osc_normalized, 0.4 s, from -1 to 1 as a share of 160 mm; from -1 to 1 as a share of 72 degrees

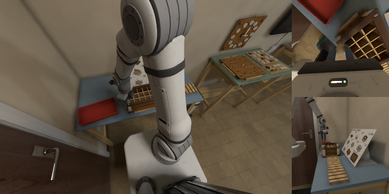R 388 151 136, -1 0 -100, 81 -59 0, 28. Base. Camera -8 132 738, 54 -15 -83, -26 -97 0

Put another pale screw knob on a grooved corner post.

[0.001, 0.003, -0.041, 0.000, 0.000, 0.000, 1.00, 0.000, 0.000, 0.000]
